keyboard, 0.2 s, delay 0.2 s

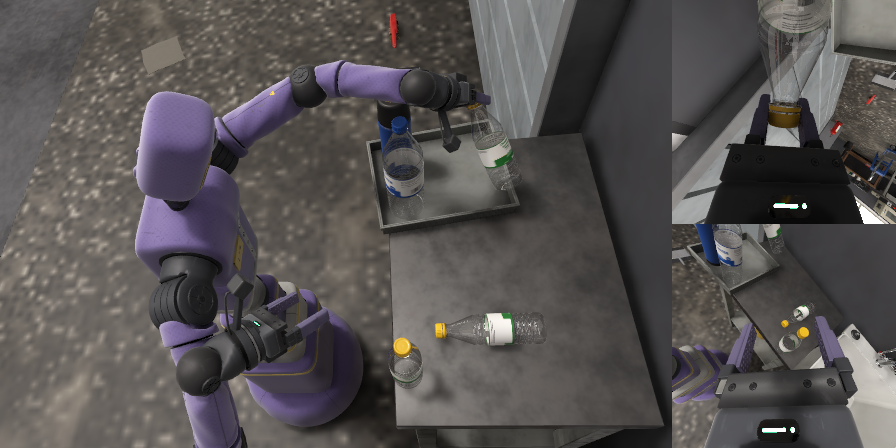R -168 710 262, 70 39 59, 71 -43 -56, 68. L 154 797 713, 67 67 33, -74 55 40, 30. Camera 1085, -15 86 49, 99 17 0

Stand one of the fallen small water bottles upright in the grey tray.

L> d4 f20 w32 i9 e7 j5 x30
